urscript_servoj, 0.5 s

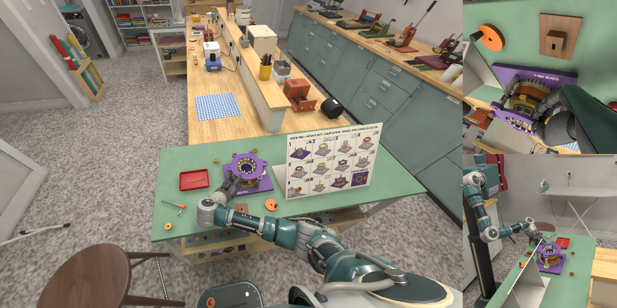R joints 24 19 -67 94 -31 -99 -78, 505 -117 105, 76 -64 14, 15 -5 -99, 0, tips 15 40 124, 24 53 125, 7 54 125, -10 42 56, -22 42 51. Torso joints 873. Base. Head -10 50. Camera 129 -16 730, 63 -11 -77, -18 -98 0
servoj([0.4191, 0.3234, -1.1775, 1.6380, -0.5462, -1.7239, -1.3601])
rq_move(255)
set_thumb([0.015, 0.040, 0.124])
set_index([0.024, 0.053, 0.125])
set_middle([0.007, 0.054, 0.125])
set_ring([-0.010, 0.042, 0.056])
set_little([-0.022, 0.042, 0.051])
set_torso([0.873])
set_base([0.000, 0.000, 0.0000])
set_head([-0.1760, 0.8731])

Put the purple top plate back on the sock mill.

servoj([0.4166, 0.3332, -1.1870, 1.6327, -0.5573, -1.7094, -1.3553])
set_thumb([0.024, 0.087, 0.089])
set_index([0.017, 0.028, 0.110])
set_middle([0.004, 0.030, 0.108])
set_ring([-0.011, 0.042, 0.056])
set_little([-0.022, 0.041, 0.051])
set_base([0.000, 0.000, 0.0002])
